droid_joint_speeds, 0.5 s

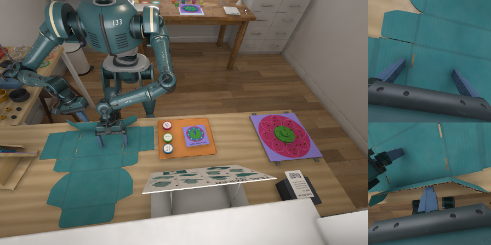R joints 41 44 -54 120 58 -86 60, 407 -135 72, 18 24 -95, 4 -97 -24, 0. L joints 66 14 -89 84 46 -78 78, 518 11 17, 37 1 -93, 4 -100 0, 110. Torso joints 362. Base. Camera 943 295 774, -59 8 -80, 6 100 6

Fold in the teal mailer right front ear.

[-0.59, 0.80, 0.30, 0.22, 0.41, 0.87, -0.39, 1.00, 0.00, 0.00, 0.00, 0.00, 0.00, 0.00, 0.00, 0.00, 0.000, 0.000, 0.000, 0.000]
